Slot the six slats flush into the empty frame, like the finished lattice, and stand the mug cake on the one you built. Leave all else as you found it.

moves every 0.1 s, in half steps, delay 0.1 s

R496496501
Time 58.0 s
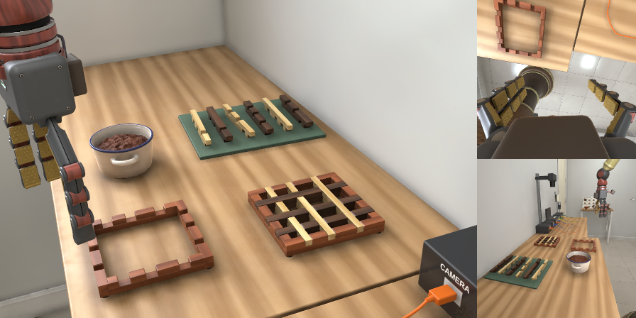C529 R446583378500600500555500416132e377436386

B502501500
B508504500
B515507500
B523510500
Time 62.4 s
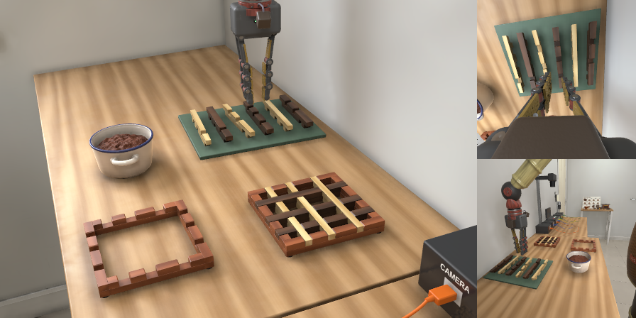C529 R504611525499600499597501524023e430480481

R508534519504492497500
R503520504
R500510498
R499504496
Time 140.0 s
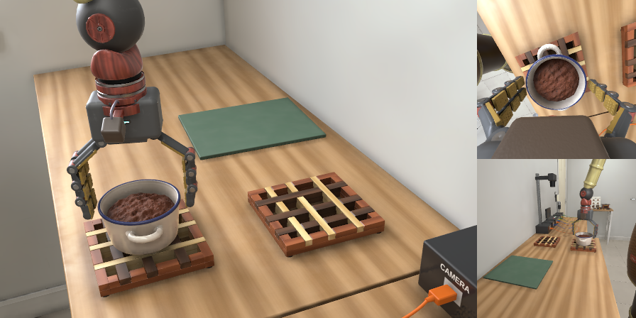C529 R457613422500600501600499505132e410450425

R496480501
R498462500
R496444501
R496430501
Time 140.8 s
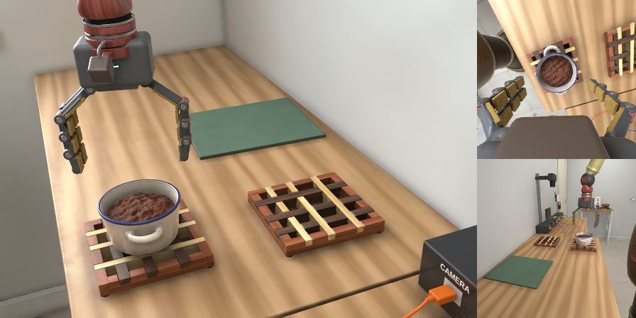C529 R457590422501600501600499505132e395436427

R498462500
R498476500
hold
hold
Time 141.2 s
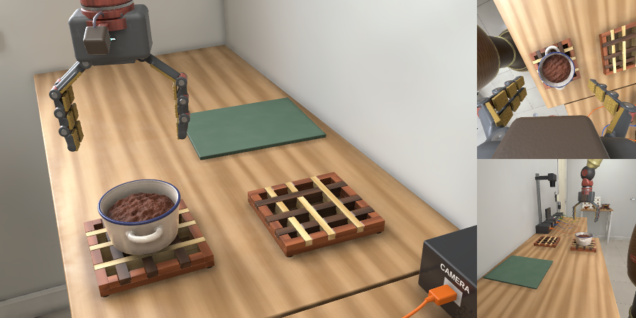C529 R457585422501600501600499505132e392433427

hold
hold
hold
hold
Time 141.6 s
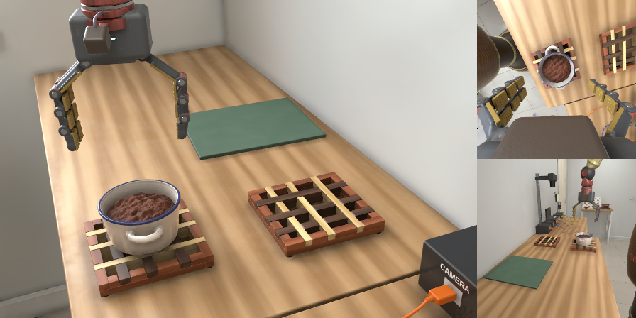C529 R457585422500600501600499505132e392433427

hold
hold
hold
hold
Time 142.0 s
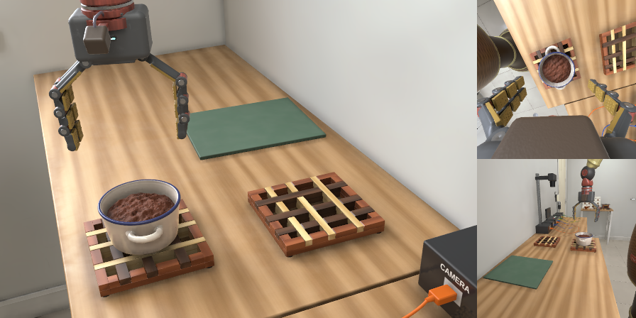C529 R457585422500600501600499505132e392433427

done
